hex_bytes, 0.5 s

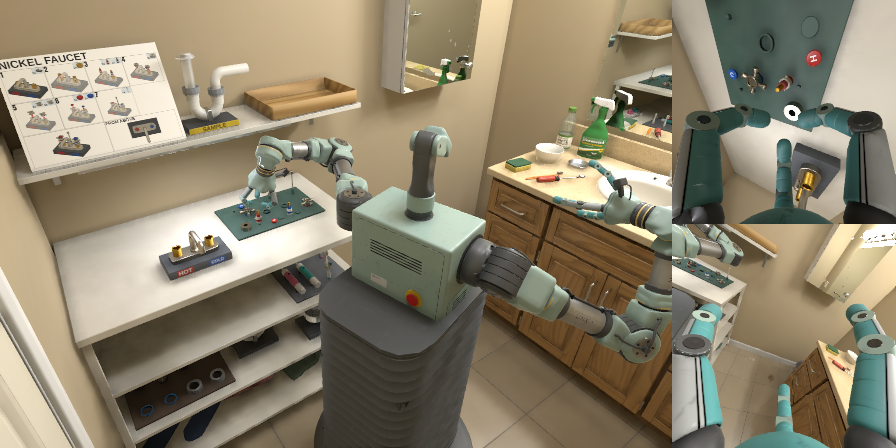R 628 567 1035, -52 9 85, 85 4 52, 142, tips 0 -82 147, 71 41 147, -71 41 147. L -280 753 1329, -31 91 26, 87 38 -30, 34, tips 0 25 133, 22 -12 133, -22 -12 133. Base. Camera 861, -1 54 84, 100 1 0

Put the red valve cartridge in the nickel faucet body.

7FF7FF7FB8008008000008008008008008008008008008008C683B95F8168209FCC1F800800800800800800800800800800800800
